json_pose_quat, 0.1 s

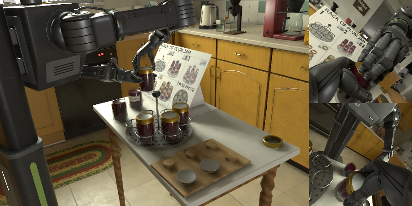R 466 -60 219, -1 -1 -100, -75 66 0, 61, tips 13 5 107, 18 78 107, 3 78 105, -10 77 102, -23 78 90. L 468 -67 175, -9 -99 -14, -100 9 2, 62, tips 11 -2 105, 17 -81 107, 3 -72 106, -11 -74 103, -23 -76 91. Base. Camera -354 -848 532, 68 62 -39, 65 -75 -7
{"right": {"position": [0.466, -0.060, 0.219], "rotation": [0.004, 0.411, -0.911, 0.002], "gripper": 0.061, "thumb": [0.013, 0.005, 0.107], "index": [0.018, 0.078, 0.107], "middle": [0.003, 0.078, 0.105], "ring": [-0.010, 0.077, 0.102], "little": [-0.023, 0.078, 0.090]}, "left": {"position": [0.468, -0.067, 0.175], "rotation": [0.489, 0.515, -0.553, 0.435], "gripper": 0.062, "thumb": [0.011, -0.002, 0.105], "index": [0.017, -0.081, 0.107], "middle": [0.003, -0.072, 0.106], "ring": [-0.011, -0.074, 0.103], "little": [-0.023, -0.076, 0.091]}, "base": [0.000, 0.000, 0.000]}

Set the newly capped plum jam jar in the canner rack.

{"right": {"position": [0.464, -0.059, 0.219], "rotation": [0.003, 0.254, -0.967, 0.003], "gripper": 0.046, "thumb": [0.014, 0.037, 0.103], "index": [0.017, 0.064, 0.108], "middle": [0.004, 0.067, 0.104], "little": [-0.023, 0.079, 0.091]}, "left": {"position": [0.469, -0.067, 0.175], "rotation": [0.441, 0.570, -0.497, 0.483], "gripper": 0.047, "thumb": [0.013, -0.045, 0.098], "index": [0.017, -0.067, 0.109], "middle": [0.003, -0.060, 0.104], "ring": [-0.011, -0.068, 0.103], "little": [-0.023, -0.074, 0.092]}}
